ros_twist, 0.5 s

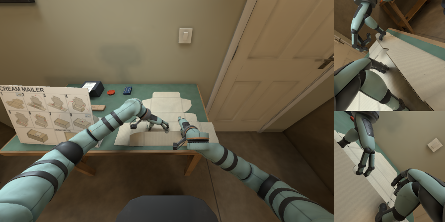R 471 -74 53, 30 4 -95, 94 16 31, 30, tips 14 10 91, 13 69 92, 5 37 62. L 494 50 12, 1 -3 -100, 0 100 -3, 81, tips 13 11 103, 18 -89 104, 3 -92 104. Base. Head 0 40. Camera 146 0 553, 67 0 -74, 0 -100 0

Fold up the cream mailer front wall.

right_twist: {linear: {x: -0.023, y: -0.013, z: 0.063}, angular: {x: -0.02, y: 0.01, z: 0.07}}
right_gripper: {position: 0.054}
right_thumb: {thumb_x: -0.004, thumb_y: -0.037, thumb_z: 0.027}
right_index: {index_x: -0.001, index_y: 0.033, index_z: 0.027}
right_middle: {middle_x: 0.000, middle_y: 0.000, middle_z: 0.000}
left_twist: {linear: {x: 0.000, y: 0.000, z: 0.000}, angular: {x: 0.00, y: 0.00, z: 0.00}}
left_gripper: {position: 0.074}
left_thumb: {thumb_x: 0.000, thumb_y: -0.002, thumb_z: 0.000}
left_index: {index_x: 0.000, index_y: 0.000, index_z: 0.000}
left_middle: {middle_x: 0.000, middle_y: 0.006, middle_z: 0.001}
cmd_vel: {linear: {x: 0.000, y: 0.000}, angular: {z: 0.000}}
head: {pan: 0.00, tilt: 0.00}
